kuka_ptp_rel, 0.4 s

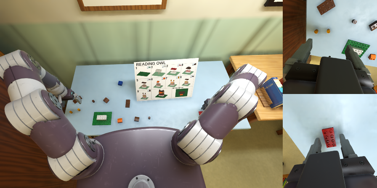R joints 51 67 25 79 -1 9 -134, 303 -483 26, 0 0 -100, 99 -10 0, 54. L joints 30 47 28 84 1 21 -31, 417 396 144, 1 0 -100, 0 -100 0, 94. Torso joints 786. Base. Camera 7 -7 923, 48 -5 -88, -10 -99 0

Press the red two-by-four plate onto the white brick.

R: PTP_REL {A1 0.16, A2 1.97, A3 -0.15, A4 -1.66, A5 0.00, A6 -0.17, A7 -0.16}
